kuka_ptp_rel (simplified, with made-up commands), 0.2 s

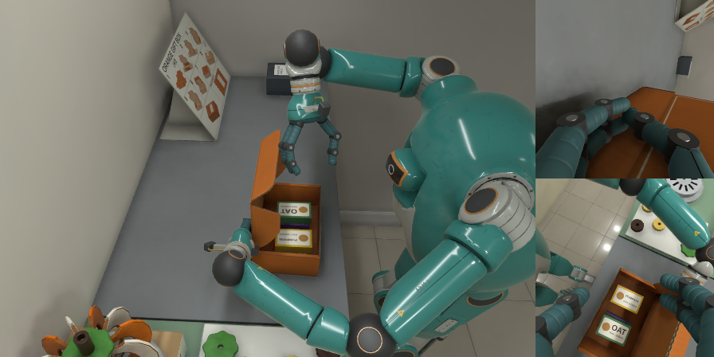R joints 103 30 -41 94 105 -95 62, 378 96 303, -14 47 -87, 89 45 10, 75, tips 0 -47 146, 12 46 147, -12 45 146. L joints 58 46 -35 79 -66 71 -71, 524 80 50, -8 -85 -52, -6 -52 85, 0, tips 0 6 145, 12 -3 146, -12 -3 146. Torso joints 461. Base. Camera 442 827 920, 3 -74 -67, -100 -5 0

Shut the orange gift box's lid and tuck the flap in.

R: PTP_REL {A1 -1.88, A2 1.89, A3 1.96, A4 -5.08, A5 -0.07, A6 2.65, A7 3.92}
R: GRIP(75.5)
L: PTP_REL {A1 -0.29, A2 -0.03, A3 -0.14, A4 0.70, A5 -0.25, A6 -0.46, A7 0.39}
